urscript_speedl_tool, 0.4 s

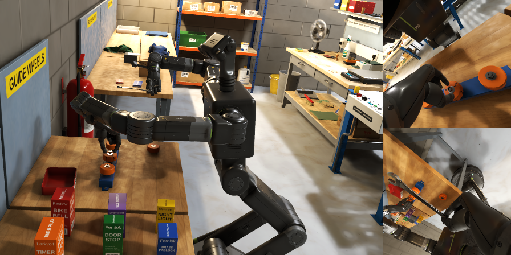R -144 558 1871, 10 0 -99, 0 100 0, 0, tips 16 39 123, 17 50 125, 6 45 63, -10 43 56, -22 42 51. L -259 701 1472, 0 100 2, -96 1 -30, 12, tips 15 -28 124, 15 -66 125, 6 -44 74, -10 -40 66, -21 -39 59. Base. Camera 782, 4 36 93, 100 -10 0

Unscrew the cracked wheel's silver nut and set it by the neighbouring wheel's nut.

speedl(in_tool([0.000, 0.000, 0.000, 0.00, 0.00, 0.00]), a=5) # right
rq_move(255) # right
set_thumb([0.000, 0.000, 0.000]) # right
set_index([0.000, 0.000, 0.000]) # right
set_middle([0.000, 0.000, 0.000]) # right
set_ring([0.000, 0.000, 0.000]) # right
set_little([0.000, 0.000, 0.000]) # right
speedl(in_tool([0.000, 0.001, -0.002, 0.01, 0.00, 1.72]), a=5) # left
rq_move(222) # left
set_thumb([0.000, 0.000, 0.000]) # left
set_index([0.000, 0.000, 0.000]) # left
set_middle([0.000, 0.000, 0.000]) # left
set_ring([0.000, 0.000, 0.000]) # left
set_little([0.000, 0.000, 0.000]) # left
set_base([0.000, 0.000, 0.000])
